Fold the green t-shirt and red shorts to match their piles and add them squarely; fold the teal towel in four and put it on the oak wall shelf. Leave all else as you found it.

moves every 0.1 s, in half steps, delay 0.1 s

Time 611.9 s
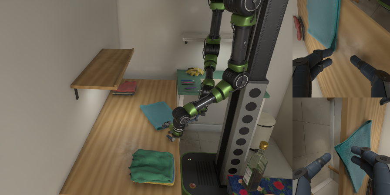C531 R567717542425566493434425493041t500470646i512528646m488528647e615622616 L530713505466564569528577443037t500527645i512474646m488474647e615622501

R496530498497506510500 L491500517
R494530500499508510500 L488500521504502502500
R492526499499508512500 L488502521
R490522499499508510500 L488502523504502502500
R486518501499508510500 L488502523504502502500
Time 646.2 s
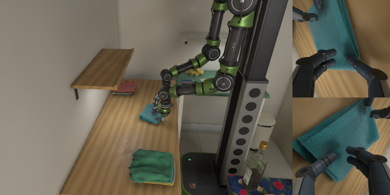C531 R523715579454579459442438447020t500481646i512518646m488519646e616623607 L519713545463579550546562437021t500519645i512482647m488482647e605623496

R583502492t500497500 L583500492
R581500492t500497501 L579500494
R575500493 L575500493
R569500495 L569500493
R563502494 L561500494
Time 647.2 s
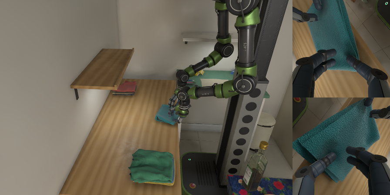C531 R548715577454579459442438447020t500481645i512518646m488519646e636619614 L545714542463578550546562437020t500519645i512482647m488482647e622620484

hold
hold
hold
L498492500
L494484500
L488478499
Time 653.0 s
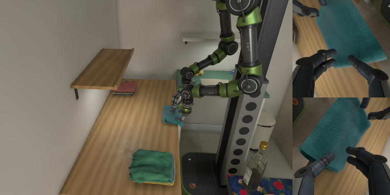C531 R553708577449575457443433452022t500479646i512518646m488519646e644616617 L547707542459575552546566441022t500521646i512482647m488482647e627618481

hold
Lt500499500
hold
hold
R514498507498500504500t500497500i500503501m500503501 L511498489504498502500t500503500i500497500m500497500
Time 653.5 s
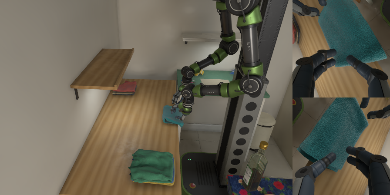C531 R553708577449574457443433452020t500481646i512518646m488519646e645616617 L547707542459575552546567441021t500519645i512482647m488482647e627618480

R527498514495502508500t500488500i500511501m500511501 L522498479508496507500t500511500i500489500m500489500
R545498521493504510500t500487500i500512500m500512500 L537498465509494509500t500513500i500488500m500488500
R556498526493506512500 L549498455509494509500
R566498529491506509500 L558498450509494509500i500495500
R570500529491506509500t500499500 L562498450509492509500
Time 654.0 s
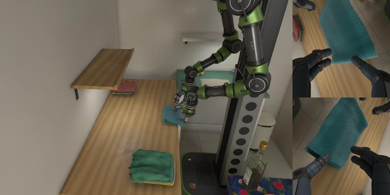C531 R561708581443569456446428457045t500468646i512530646m488530646e654612618 L554707536454569555545572447045t500532646i512470647m488470647e637614477

R566500527491506509500 L559498456509494509500
R559502522493506510500 L555500466509494509500
R547510515493508512500 L546508479509492509500
R535522509493508512500 L539522489509490509500
R526540504491510511500 L532540496509490509500
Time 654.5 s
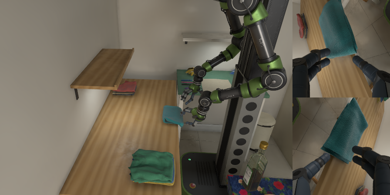C531 R573709585436562455449422463045t500468646i512531646m488531646e665606616 L565707529446562557543578454046t500532646i512469647m488469647e647608472

R522554504491510511500 L528554502509490509500
R516554503493508510500 L522554506509492509500
R510546501495506508500 L516546507508494507500
R504528500 L510528505
R502514500498502502500
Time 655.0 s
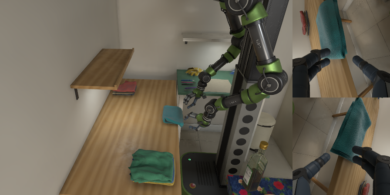C531 R576718586430556456453417469045t500468646i512531646m488531646e662608619 L569716530440556557541583461046t500532646i512469647m488469647e636609461

hold
hold
L500500500
hold
hold
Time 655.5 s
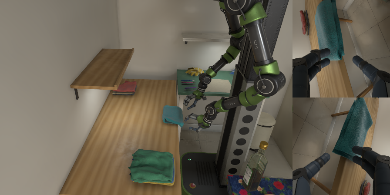C531 R576719586430556456453417470045t500468646i512531646m488531646e662608619 L569717530440556557541583462046t500532646i512469647m488469647e635609461

hold
hold
hold
R498502502 L498500502
hold
hold
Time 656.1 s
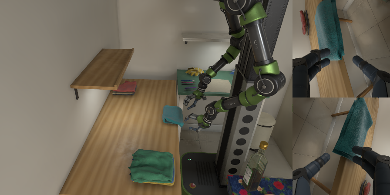C531 R576719586430556456453417470045t500468646i512531646m488531646e662608617 L569717530440556557541583462046t500532646i512469647m488469647e635609461

R498500500
hold
hold
R494504504t500492500i500509500m500509500 L492502493500502500500t500508500i500491500m500491500
R487510507t500491500 L485502489502506502500t500509500
R481514509500498502500i500508500 L479502484502508502500m500492500
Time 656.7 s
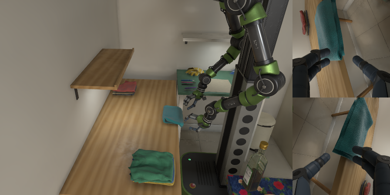C531 R575719586430556456453417470056t500463646i512536646m488536646e662609613 L568718529441556558540583461057t500538646i512464647m488464647e640609466

R477516510 L475502484502510502500
R475516508 L473504486502512502500t500501500
R471516508498496500500 L469504488502514502500
R470514506 L467504492502516502500
R465510508498496500500 L466506496502516502500
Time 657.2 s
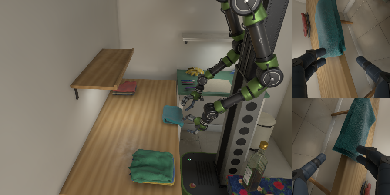C531 R570723588430555454455416470063t500459646i512539646m488539646e656612601 L562718527444554563536584460064t500541646i512461647m488460647e647612492

R466506504500494502500 L470508500504516502500
R462502501498490502500 L470508506504516504500
R462500497498488504500 L471508512504514504500
R462500493498486504500 L471510518504514502500
R467500490498486504500 L474508524504512502500
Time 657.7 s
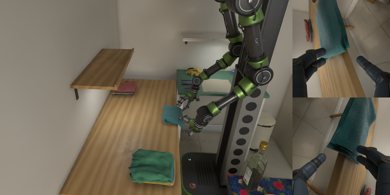C531 R563723588432553449458415468063t500459646i512539646m488539646e649615599 L556720528450551570529586458064t500541646i512461647m488460647e639615497

R471498486498486504500 L478506526502510502500
R477498480498484502500 L484504529502508502500
R482496473498482502500 L490502531
R486494467498484502500 L494500534500502500500
R491494463498486502500 L497498536
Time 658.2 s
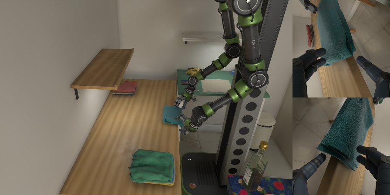C531 R558723584437551441463414465063t500459646i512540646m488539646e645617602 L553721534453549573526587458064t500541646i512461647m488460647e635617492

R493492463 L501496538
R497492462 L503496540
R496490466 L503494536
R500488474 L502490526
R499482484 L501484516
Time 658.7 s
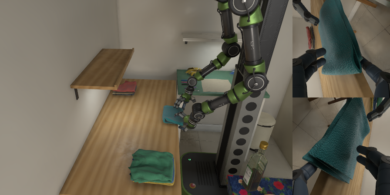C531 R557721577440550438465414464063t500459646i512540646m488539646e645617609 L553720541454550573526587458064t500541646i512461647m488460647e632617485

R501474492 L501478508
R500468494 L502476506
R500470498 L502478502
R500478498 L502484502
hold
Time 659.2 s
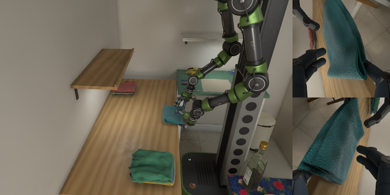C531 R557716575440550438465414464063t500459646i512540646m488539646e648616611 L554716543454550573526587458064t500541646i512461647m488460647e634616482

L500496500
hold
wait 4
Rt500502500i500498500m500498500 Lt500498500i500502500m500502500
R502502502t500505500i500495500m500495500 L500502500t500495500i500505500m500505500
L502502498
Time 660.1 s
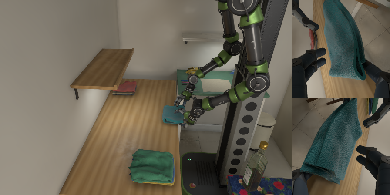C531 R557715575440550438465413464060t500461646i512538646m488538646e648615611 L554715543454550573526587458061t500540646i512462647m488462647e634616482

R504504504t500505500i500495500m500495500 L502504498t500495500i500505500m500505500
R504504504t500505500i500495500m500495500 L502504496t500495500i500505500m500505500
R504506504t500505500i500495500m500495500 L502506496t500495500i500505500m500505500
R504506504t500505500i500495500m500495500 L502506496t500495500i500505500m500505500
Rt500505500i500495500m500495500 L502506496t500495500i500505500m500505500
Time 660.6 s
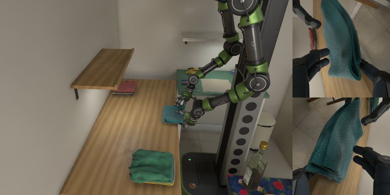C531 R557716576440550438465413464046t500468646i512531646m488531646e648615610 L554716542454550573526587458046t500532646i512469647m488469647e634616483

R504504504t500505500i500495500m500495500 L502504496t500495500i500505500m500505500
R504504504t500506500i500495500m500495500 L502504496t500495500i500505500m500505500
R504506504t500506500i500495500m500495500 L502504496t500494500i500505500m500505500
R504506504t500506500i500495500m500495500 L504506496t500495500i500505500m500505500
R504506504t500506500i500495500m500495500 L502506496t500494500i500505500m500505500
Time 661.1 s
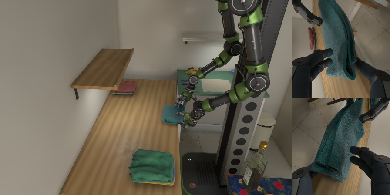C531 R558718577440550438465413464029t500477646i512523646m488523646e648616609 L555718541454550573526587458030t500524646i512477647m488477647e634616483

Rt500506500i500495500m500495500 L502506496t500494500i500505500m500505500
R504504504t500506500i500495500m500495500 L502504496t500494500i500505500m500505500
R504504504t500506500i500495500m500495500 L502504496t500494500i500505500m500505500
R504506504t500506500i500495500m500495500 L502504496t500494500i500505500m500505500
R504506504t500506500i500495500m500495500 L502506496t500494500i500505500m500505500
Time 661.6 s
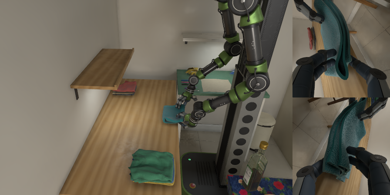C531 R559718577440550438465413464016t500484646i512517647m488517647e648616608 L555719541454550573526587458016t500516646i512483647m488483647e634616484

Rt500506500i500495500m500495500 L502506496t500494500i500506500m500505500
R504504504t500507499i500495500m500495500 Lt500494500i500506500m500506500
R502504502t500507499i500494499m500494499 L502504498t500493499i500507499m500506499
R502504502t500503499i500493499m500493499 L502504498t500492499i500508499m500507499
R502502502i500492499m500493499 Lt500497499i500509499m500508499
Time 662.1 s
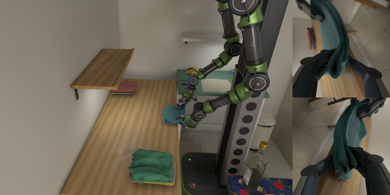C531 R559719578440550438465413464010t500488647i512515648m488514648e648616607 L555720540454550573526587458009t500512647i512486648m488486648e634616485

Ri500495499m500492499 Lt500496498i500505498m500504498
Ri500497499m500492499 Lt500486494i500512495m500511496
Ri500498498m500491498 Lt500476488i500518491m500518492
Rt500510496i500491497m500493497 Lt500470483i500524488m500523489
Rt500519491i500483493m500486493 Lt500472484
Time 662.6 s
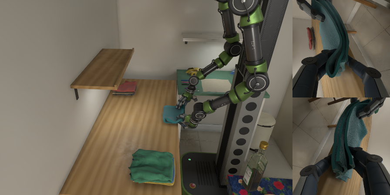C531 R559720578440550438465413464009t500487647i512515648m488511648e648616607 L555720540454550573526587458005t500510646i512487648m488488648e634616485

Rt500527486i500477490m500480490 L502500498i500523489
Rt500527485i500476489m500478489
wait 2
R496482502m500479490 L494480498
R486460501 L488460499500498498500
R476434500 L476434502
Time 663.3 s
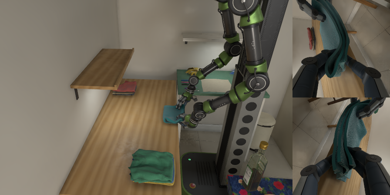C531 R558716578440550438465413464006t500489646i512513648m488511647e649615607 L554716540454550573527587458005t500510646i512488648m488488648e635616484

R466418500500502500500 L468418504500496500500
R460410503498504502500 L456410505502496502500
R452410505496504504500 L452408503504494502500
R445412506496504506500 L446410504506496504500
R443412506494504506500 L444412504506496504500
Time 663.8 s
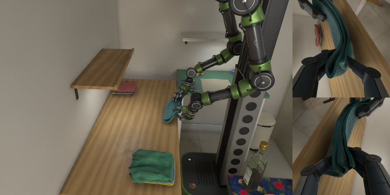C531 R549698578437548438466412466005t500489646i512512647m488511648e652614607 L545698541451548573527588461005t500510646i512488648m488488647e639614485

R443412506494504506500 L441412506506496504500
R443412506494504506500 L441412506506496504500
R448410504494502506500 L446410504508496505500
R450408504493502508500 L450410504508498507500
R452408505493502508500 L454408503510498507500t500474485
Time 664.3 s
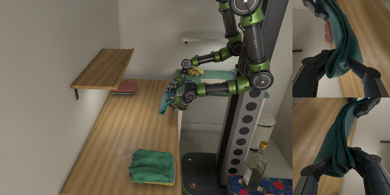C531 R538682579435543438469410470005t500489646i512512647m488511648e651614605 L534682543448543574525590465005t500509646i512487648m488488648e639615488

R454406505493502508500 L454406503510500507500
R456406505491500507500 L456406503510500507500
R456406505491500509500 L456406503510500507500
R458406505491500509500 L458406505510498507500
R458404505491502509500 L458404503510498507500
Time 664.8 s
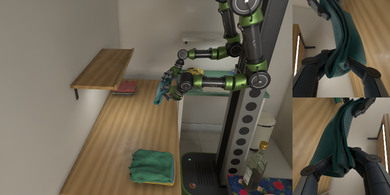C531 R528660580431535436474406476005t500490645i512513647m488512648e647616603 L524660544446535576521594472005t500509646i512487648m488488648e636616491

R462404505493502508500 L460404503508498507500
R464404503493502508500 L462402503508498507500
R466402504493500508500m500478489 L466402504510500507500
R468402504491500509500 L468402502510500507500
R470400504491500509500 L470402502510500507500
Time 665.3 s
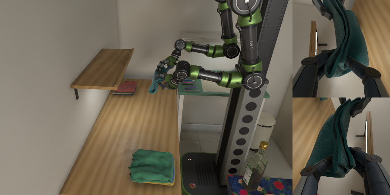C531 R521642581429529435479404480005t500490645i512513648m488512648e641618603 L517642544444529577517596477005t500509645i512487648m488488648e630618493

R474398502491500507500 L474398502510500507500
R478396502491500507500 L478396502508500507500
R480394503493500508500 L480394501508500507500
R482394503493500508500 L480394503508500507500
R480396503493500508500 L480396501510500507500
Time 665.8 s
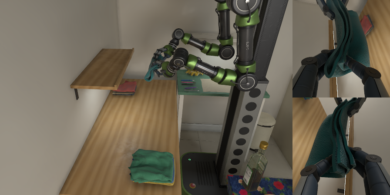C531 R515621582428522434484402485005t500490645i512513648m488512648e633620603 L512621545443522579513598482005t500509645i512487648m488488648e622621494

R478398502491500507500 L480398503510500507500
R476400502491500509500 L476400502510500507500
R472404502493500508500 L472404502508500507500t500475486
R466410504493500508500 L466410504508500507500
R456414505 L456414503
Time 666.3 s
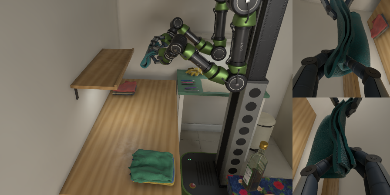C531 R510601582427515433489401490005t500490645i512513648m488512648e619622606 L506601545442515580509599488004t500508645i512487648m488487648e609622496

R445418506496500504500 L446418504506500504500
R433422507496500504500 L433422505
R427428507496500504500 L427428507504500502500
R435440507 L435440505
R452454505 L450454504502500502500
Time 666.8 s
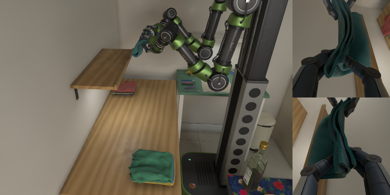C531 R496585584427512433491401492005t500490645i512513648m488512648e597621609 L492585547441512580507599491004t500508645i512487648m488487648e586621498

R474472502498500502500 L472472502
hold
hold
R504496500
hold
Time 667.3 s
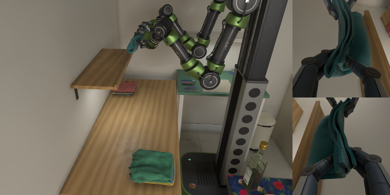C531 R493582584427511433492401493005t500490645i512513648m488512648e591620610 L489582547441511580507599491004t500508645i512487648m488487648e580620499

hold
hold
hold
hold
R494498502 L494498502
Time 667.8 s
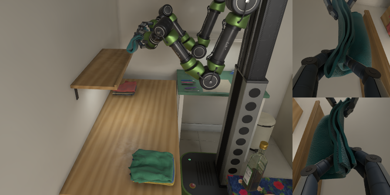C531 R492582584427511433492401493005t500490645i512513648m488512648e591620610 L488582547441511580507599491004t500508645i512487648m488487648e580620499

R480500503 L480498503
R462500503 L462500503
R448502504 L448502504
R441502506 L441502506
R439502506 L441502506
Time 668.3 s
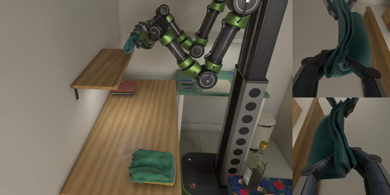C531 R484582585427511433492401493005t500490645i512513648m488512648e585618611 L480582548441511580507599491004t500508645i512487648m488487648e574618499

R444502504 L443502506502500502500
R446502504 L445504506
R446504504 L443504506
R443504506 L443506506
R441506506 L443506506
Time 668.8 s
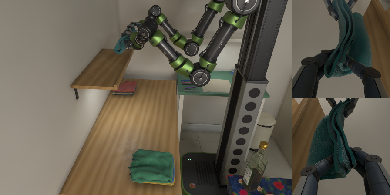C531 R471583586427511433492401493005t500490645i512513648m488512648e577615612 L467584550442510581506600492004t500508645i512487648m488487648e566615500

R441506506 L443506506
R444508504 L444506504
R446506504 L444506504
R445508506 L444508504
R443508506502502500500 L442508504
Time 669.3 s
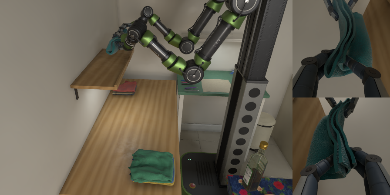C531 R458585587427511433492401493005t500490645i512513648m488512648e569611613 L454585551442510581506599492004t500508645i512487648m488487648e558611501

R437510508 L437510506498498500500
R433512505 L435512505
R431512507502500498500 L433514507496500498500
R433516505 L433516505
R441518506 L439518506
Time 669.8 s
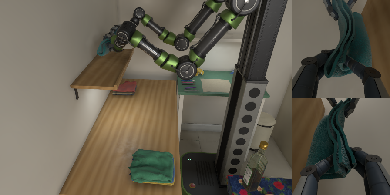C531 R445588589427512433491401492005t500490645i512513648m488512648e560606614 L442588552442512580507599491004t500508645i512487648m488487648e549605502

R450522504502502498500 L450520504498498498500
R466526504502502496500 L466524502496498498500
R480532503504502496500 L480530503
R490542501504500494500 L490544501494500498500
R498552500506500494500 L498554500492500495500
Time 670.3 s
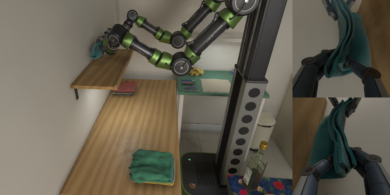C531 R437594590427515434489401490005t500490645i512513648m488512648e555603614 L434594553442514580508599489004t500508645i512487648m488487648e544602503

R504554500507500490500 L504556498490500493500
R514548499509502489500 L514548499489500491500
R530536496513500485500 L530536496485498489500
R549528493515500483500 L548528495481498487500
R557526494517500481500 L557524494479500484500
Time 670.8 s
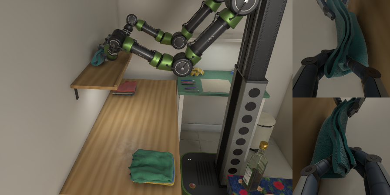C531 R442605589429528435480404481005t500490645i512513648m488512648e557604613 L438605553443527577516596478005t500509645i512487648m488488648e547604503

R557530494520500479500 L556528496477500482500
R548532495522500477500 L548532495475500480500
R540536495522500475500 L542538497473500480500
R530534496520500477500i500478490 L530534498475500482500
R522528498517500481500 L522528500481500487500
